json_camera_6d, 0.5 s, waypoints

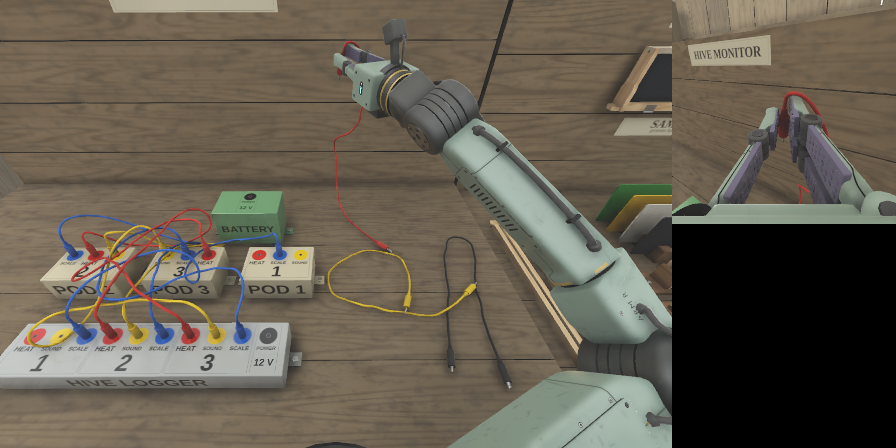R 18 -292 527, -47 -64 61, 88 -30 36, 11. Base. Head 0 40. Camera 502, 0 -76 -65
{"arm": {"position": [0.018, -0.292, 0.527], "rotation": [0.046, -0.708, -0.705, 0.883, -0.301, 0.360], "gripper": 0.011}, "base": [0.000, 0.000, 0.000], "head": [0.000, 0.700]}

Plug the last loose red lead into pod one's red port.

{"arm": {"position": [0.017, -0.292, 0.525], "rotation": [0.045, -0.707, -0.705, 0.883, -0.302, 0.360], "gripper": 0.000}, "base": [-0.077, 0.054, 0.002], "head": [-0.001, 0.700]}
